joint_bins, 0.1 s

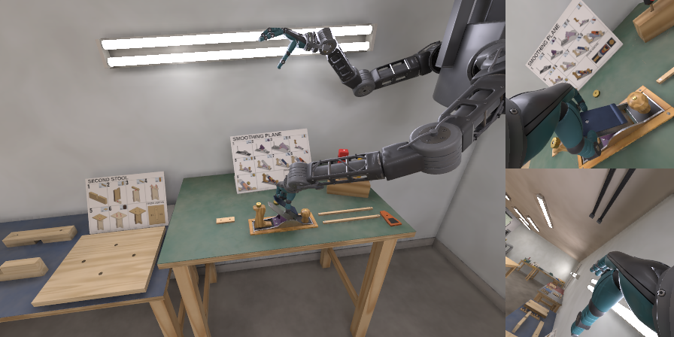R joints 67 -2 -43 78 1 -45 37, 720 126 651, 75 34 -57, 52 24 82, 96, tips 15 -12 123, 21 106 124, 4 106 125, -13 107 122. L joints 48 44 -64 56 105 -45 -80, 626 340 106, 18 7 -98, -41 91 -1, 27, tips 16 -18 107, 16 -76 108, 6 -45 63, -10 -43 56. Torso joints 599. Base. Camera 500 1078 680, 28 -83 -47, -95 -29 -5

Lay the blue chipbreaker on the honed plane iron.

128 128 128 129 128 128 128 255 128 128 128 128 128 128 128 128 128 128 128 128 127 127 128 127 128 128 127 32 128 128 128 128 128 128 128 128 128 128 128 128 128 128 128 128
